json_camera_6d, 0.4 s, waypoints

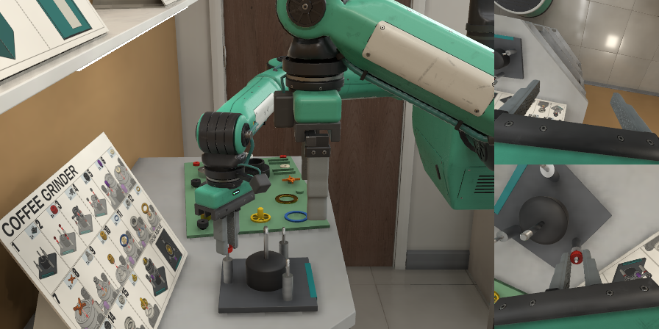R -36 143 1040, 2 94 34, -61 28 -74, 19. L 77 27 675, 2 94 34, -4 34 -94, 110. Camera 1457, -3 -94 -34
{"right": {"position": [-0.036, 0.143, 1.040], "rotation": [0.794, 0.189, -0.577, -0.607, 0.282, -0.743], "gripper": 0.019}, "left": {"position": [0.077, 0.027, 0.675], "rotation": [0.999, -0.009, -0.046, -0.040, 0.336, -0.941], "gripper": 0.110}}

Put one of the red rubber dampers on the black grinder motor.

{"right": {"position": [-0.036, 0.154, 1.045], "rotation": [0.794, 0.189, -0.577, -0.607, 0.283, -0.742], "gripper": 0.014}, "left": {"position": [0.077, 0.028, 0.675], "rotation": [0.999, -0.010, -0.046, -0.040, 0.335, -0.941], "gripper": 0.110}}
